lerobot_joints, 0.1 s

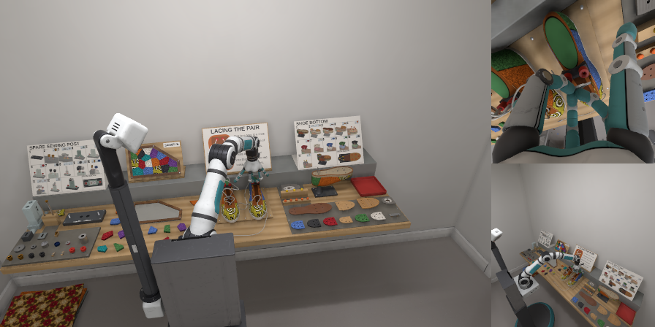R joints 25 44 71 0 65 145, 659 -276 150, 1 -1 -100, -98 -18 -1, 1, tips 0 -9 133, 95 -31 143, 7 8 133, -4 3 134, -100 -32 140. Torso joints 693. Base. Camera -838 -131 1203, 85 -6 -53, -10 -99 -5
{"j1.pos": 24.7, "j2.pos": 43.8, "j3.pos": 71.0, "j4.pos": -0.2, "j5.pos": 64.6, "j6.pos": 145.0, "grip.pos": 1, "thumb_x.pos": 0.0, "thumb_y.pos": -9.4, "thumb_z.pos": 132.9, "index_x.pos": 95.4, "index_y.pos": -30.7, "index_z.pos": 143.0, "middle_x.pos": 7.1, "middle_y.pos": 8.1, "middle_z.pos": 133.2, "ring_x.pos": -4.1, "ring_y.pos": 3.0, "ring_z.pos": 133.5, "little_x.pos": -100.1, "little_y.pos": -32.3, "little_z.pos": 140.0, "t1.pos": 692.5, "forward.pos": 0.0, "left.pos": 0.0, "turn_left.pos": 0.0}

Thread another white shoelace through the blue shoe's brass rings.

{"j1.pos": 26.9, "j2.pos": 41.7, "j3.pos": 75.2, "j4.pos": 4.8, "j5.pos": 63.3, "j6.pos": 139.1, "grip.pos": 0, "thumb_x.pos": 0.0, "thumb_y.pos": -4.8, "thumb_z.pos": 129.3, "index_x.pos": 100.0, "index_y.pos": -32.1, "index_z.pos": 139.6, "middle_x.pos": 3.6, "middle_y.pos": 4.8, "middle_z.pos": 130.4, "ring_x.pos": -0.8, "ring_y.pos": 1.3, "ring_z.pos": 131.3, "little_x.pos": -100.1, "little_y.pos": -32.3, "little_z.pos": 140.1, "t1.pos": 692.5, "forward.pos": 0.0, "left.pos": 0.1, "turn_left.pos": 0.0}
